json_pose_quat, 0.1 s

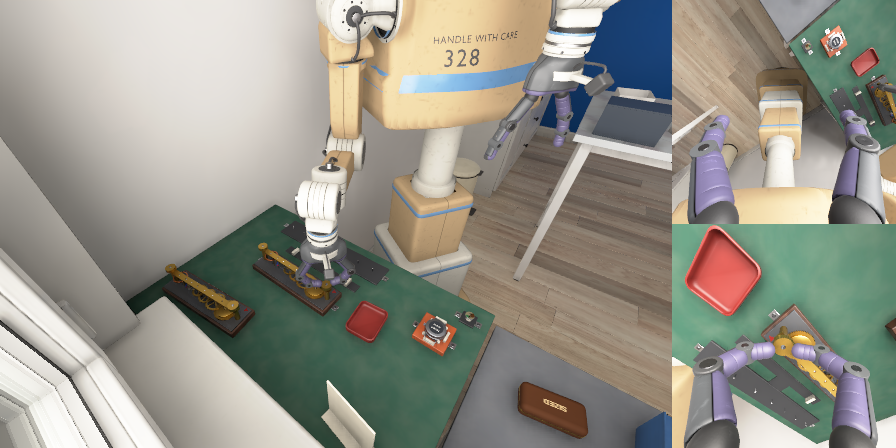R 241 -404 897, -2 0 -100, -17 -99 0, 17, tips 0 -18 130, 0 16 131. L 283 -29 1191, 0 0 -100, 0 -100 0, 126, tips 0 75 146, 0 -74 147. Base. Camera 679 -502 1448, -74 21 -64, 29 96 -2
{"right": {"position": [0.241, -0.404, 0.897], "rotation": [0.001, -0.997, 0.083, 0.008], "gripper": 0.017, "thumb": [0.000, -0.018, 0.130], "index": [0.000, 0.016, 0.131]}, "left": {"position": [0.283, -0.029, 1.191], "rotation": [0.000, -1.000, 0.000, 0.001], "gripper": 0.126, "thumb": [0.000, 0.075, 0.146], "index": [0.000, -0.074, 0.147]}, "base": [0.000, 0.000, 0.000]}

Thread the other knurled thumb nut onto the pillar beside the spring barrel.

{"right": {"position": [0.242, -0.404, 0.896], "rotation": [-0.001, -0.954, 0.301, 0.006], "gripper": 0.002, "thumb": [0.000, -0.012, 0.127], "index": [0.000, 0.007, 0.126]}, "base": [0.000, 0.000, 0.001]}
